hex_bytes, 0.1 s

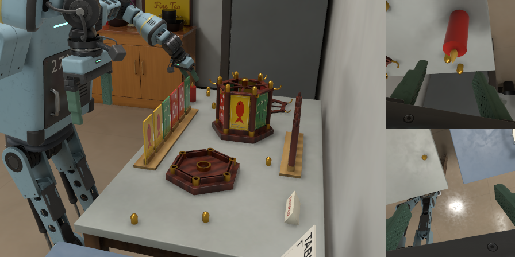R -215 318 800, 0 100 0, -32 0 -95, 110. L -7 565 1824, 41 84 36, -68 1 74, 60. Base. Camera 690, 0 42 91, 100 0 0

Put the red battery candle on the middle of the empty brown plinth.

8008008008008008000007FD80385F80B80385E73F800800800
